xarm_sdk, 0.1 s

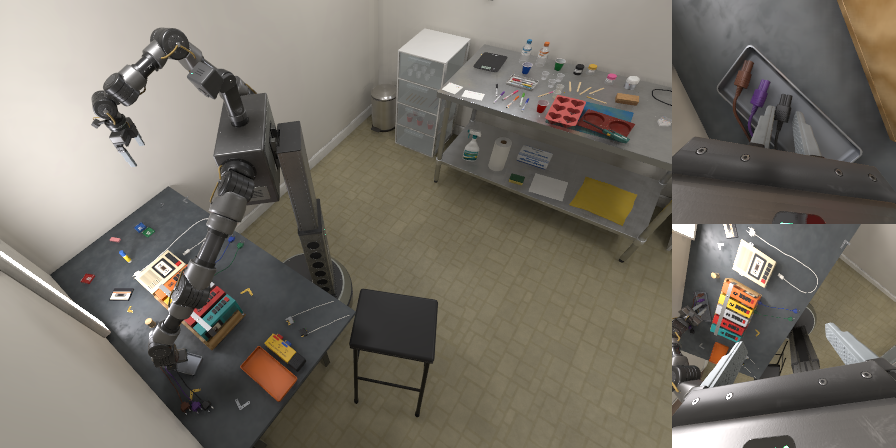R 454 42 657, 0 0 -100, 0 -100 0, 110. L 475 602 23, 26 -26 -93, -96 -18 -22, 26. Base. Camera -288 1184 1511, 2 -62 -78, -99 8 -10
right.set_servo_cartesian([454.2, 42.0, 656.7, 180.0, 0.0, 0.0])
right.set_gripper_position(850)
left.set_servo_cartesian([475.5, 602.1, 22.9, -166.7, -17.3, -83.4])
left.set_gripper_position(203)
base.move(0.0, 0.0, 0.0)

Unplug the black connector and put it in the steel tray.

right.set_servo_cartesian([454.5, 42.0, 656.7, 180.0, 0.0, 0.0])
left.set_servo_cartesian([473.8, 603.3, 31.6, -166.7, -17.3, -82.9])
left.set_gripper_position(226)
base.move(0.3, 0.0, 0.0)
